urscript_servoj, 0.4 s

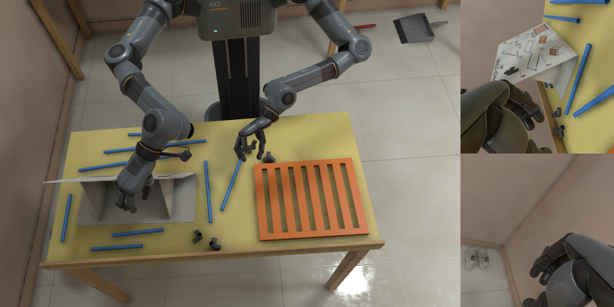R joints 75 49 -59 71 33 -86 76, 776 -316 1131, 19 -19 -96, 71 -65 27, 29, tips 17 24 123, 26 70 125, 6 69 124, -13 40 67. L joints 32 47 -55 121 21 -38 -20, 565 0 937, 74 -6 -67, -2 99 -12, 34, tips 16 -21 123, 26 -72 124, 6 -72 125, -13 -40 66. Torso joints 653. Base. Camera 1200 -51 2051, -51 -1 -86, 8 99 -6
servoj([1.3148, 0.8590, -1.0244, 1.2325, 0.5785, -1.4972, 1.3283]) # right
rq_move(179) # right
set_thumb([0.017, 0.024, 0.123]) # right
set_index([0.026, 0.070, 0.125]) # right
set_middle([0.006, 0.069, 0.124]) # right
set_ring([-0.013, 0.040, 0.067]) # right
servoj([0.5534, 0.8227, -0.9558, 2.1081, 0.3704, -0.6565, -0.3475]) # left
rq_move(163) # left
set_thumb([0.016, -0.021, 0.123]) # left
set_index([0.026, -0.072, 0.124]) # left
set_middle([0.006, -0.072, 0.125]) # left
set_ring([-0.013, -0.040, 0.066]) # left
set_torso([0.653])
set_base([0.000, 0.000, 0.0000])

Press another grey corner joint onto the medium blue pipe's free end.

set_middle([0.006, 0.070, 0.124]) # right
servoj([0.4621, 0.8232, -0.8688, 2.2255, 0.5292, -0.9334, -0.4766]) # left
rq_move(165) # left
set_middle([0.006, -0.072, 0.124]) # left
set_base([0.000, 0.000, -0.0006])
